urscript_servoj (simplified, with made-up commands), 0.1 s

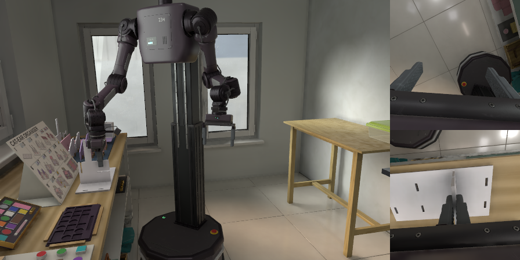R joints 19 5 -26 59 -39 -70 -70, 474 -97 835, -1 -1 -100, 77 64 -1, 4. L joints -30 -9 43 116 -62 -68 31, 246 371 926, 17 3 -99, 17 -99 0, 110. Torso joints 944. Base. Camera 1304 866 1251, -85 -49 -22, -49 87 -3
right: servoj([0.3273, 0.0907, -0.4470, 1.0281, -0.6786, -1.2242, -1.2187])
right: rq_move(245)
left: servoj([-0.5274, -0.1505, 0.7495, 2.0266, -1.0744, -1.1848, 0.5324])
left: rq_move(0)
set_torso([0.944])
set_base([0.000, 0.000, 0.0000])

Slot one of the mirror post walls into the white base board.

right: servoj([0.3304, 0.0899, -0.4497, 1.0215, -0.6755, -1.2217, -1.2200])
right: rq_move(210)
set_base([0.000, 0.000, 0.0001])
